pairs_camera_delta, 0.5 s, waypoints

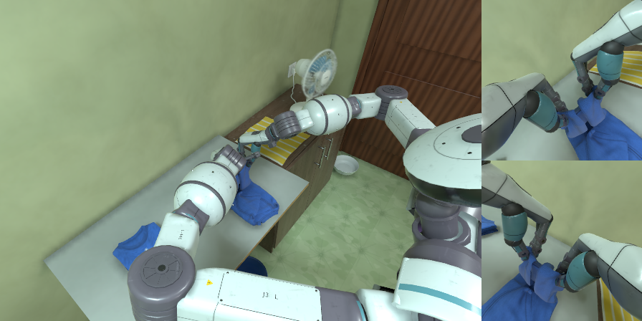R 19 3 1182, -18 78 60, -83 -45 32, 1, tips 21 43 154, 30 64 155, 6 65 155. L -55 51 1132, 9 60 79, 50 66 -56, 0, tips 21 -43 154, 31 -63 155, 6 -62 155. Camera 970, 0 -73 -69

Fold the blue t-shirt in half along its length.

R: position x=+25 y=+26 z=-9 rotation rx=+0.5 ry=-0.1 rz=+0.1 grip=-1 thumb thumb_x=+2 thumb_y=+20 thumb_z=-7 index index_x=+0 index_y=-14 index_z=-6 middle middle_x=+1 middle_y=-7 middle_z=-4 | L: position x=+24 y=+27 z=-9 rotation rx=+0.5 ry=-0.1 rz=+0.7 thumb thumb_x=+1 thumb_y=-18 thumb_z=-6 index index_x=-1 index_y=+13 index_z=-5 middle middle_x=+1 middle_y=+6 middle_z=-3
